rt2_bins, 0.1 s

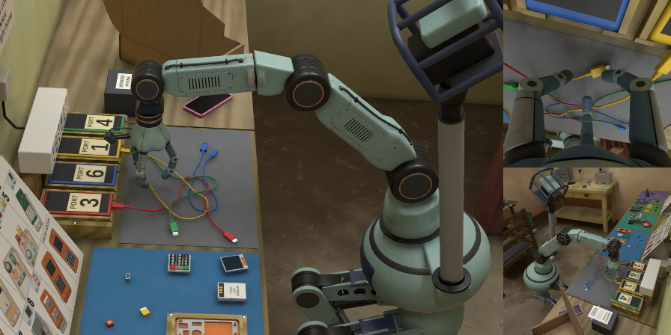R 614 27 34, -4 6 -100, -32 -95 -4, 50, tips 0 -33 147, 29 17 146, -28 16 146. Base. Camera 556 1529 1227, -9 -79 -61, -99 5 9

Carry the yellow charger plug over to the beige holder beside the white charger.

0 130 128 127 128 129 116 165 128 128 128 128 128 128 128 128 128 128 128 128
